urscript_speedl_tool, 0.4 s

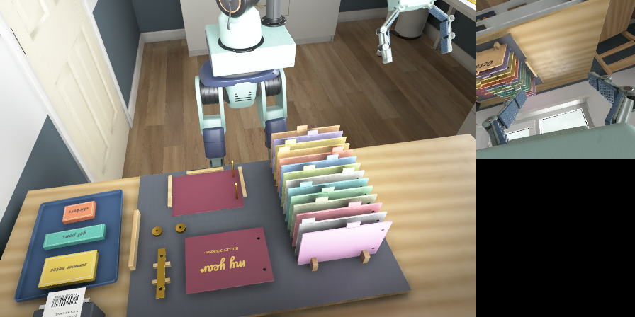R 422 429 738, 13 80 -59, 99 -5 15, 138. Base. Camera 745, -3 72 69, 100 5 0

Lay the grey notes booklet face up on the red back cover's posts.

speedl(in_tool([0.000, 0.005, -0.003, 0.00, -0.04, 0.00]), a=5)
rq_move(0)
set_base([0.000, 0.000, 0.000])
